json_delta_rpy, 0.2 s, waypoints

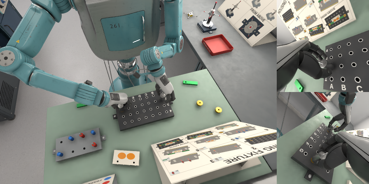R 435 -104 62, 0 0 -100, 0 100 0, 19, tips 15 25 124, 23 59 125, 7 59 125. L 437 105 56, 0 0 -100, -87 -49 -1, 35, tips 15 -22 124, 24 -72 125, 6 -72 125. Base. Camera 759 -77 719, -50 9 -86, 25 97 -4

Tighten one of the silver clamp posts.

{"right": {"position": {"x": 0.0, "y": 0.0, "z": -6.0}, "grip": 0.04, "thumb": {"thumb_x": 0.0, "thumb_y": 15.0, "thumb_z": -4.0}, "index": {"index_x": -0.4, "index_y": -6.7, "index_z": -2.3}, "middle": {"middle_x": -0.4, "middle_y": -6.8, "middle_z": -2.8}}, "left": {"position": {"x": -0.3, "y": 0.5, "z": 0.8}, "rotation": {"roll": -0.2, "pitch": -0.2, "yaw": -0.7}, "thumb": {"thumb_x": 0.1, "thumb_y": 0.2, "thumb_z": 0.0}, "index": {"index_x": 0.0, "index_y": -0.1, "index_z": 0.0}, "middle": {"middle_x": 0.0, "middle_y": -0.1, "middle_z": 0.1}}, "base": {"forward": -0.5, "left": -0.3, "turn_left": 0.0}}
